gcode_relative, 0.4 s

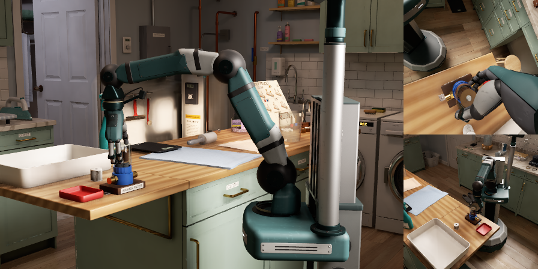R 534 -114 126, -8 -60 -80, 12 79 -60, 67, tips 15 6 125, 22 87 125, 4 89 125. Base. Camera 187 1521 425, 6 -99 -15, -100 -6 0

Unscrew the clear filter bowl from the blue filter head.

G91 G1 X-1.9 Y-1.6 Z-0.1 A0.1 B-0.2 C46.9 S51.8
